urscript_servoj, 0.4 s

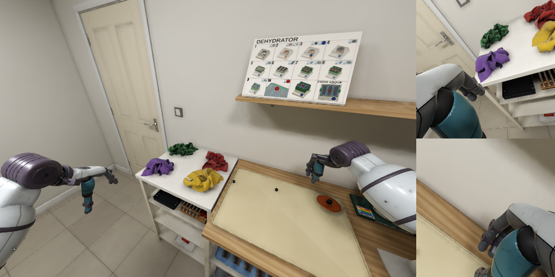R joints 59 49 -41 91 43 -74 35, 800 -372 170, 0 0 -100, 99 -11 0, 28, tips 21 34 153, 34 82 154, 9 82 154. L joints -9 46 43 131 53 -91 15, 418 551 211, 0 1 -100, -98 -18 0, 119, tips 21 14 152, 30 -130 154, 6 -130 154. Torso joints 556. Base. Camera 134 23 685, 86 22 -47, 25 -97 0
servoj([1.0372, 0.8483, -0.7228, 1.5920, 0.7566, -1.2920, 0.6076]) # right
rq_move(195) # right
set_thumb([0.021, 0.034, 0.153]) # right
set_index([0.034, 0.082, 0.154]) # right
set_middle([0.009, 0.082, 0.154]) # right
servoj([-0.1638, 0.8020, 0.7451, 2.2896, 0.9211, -1.5909, 0.2563]) # left
rq_move(0) # left
set_thumb([0.021, 0.014, 0.152]) # left
set_index([0.030, -0.130, 0.154]) # left
set_middle([0.006, -0.130, 0.154]) # left
set_torso([0.556])
set_base([0.000, 0.000, 0.0000])

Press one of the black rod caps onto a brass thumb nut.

servoj([1.0388, 0.7054, -0.7821, 1.5347, 0.6879, -1.2924, 0.6168]) # right
set_thumb([0.022, 0.034, 0.153]) # right
set_index([0.034, 0.081, 0.154]) # right
set_middle([0.009, 0.081, 0.154]) # right
servoj([-0.1634, 0.8011, 0.7475, 2.2905, 0.9226, -1.5906, 0.2560]) # left
set_base([0.000, 0.000, 0.0004])
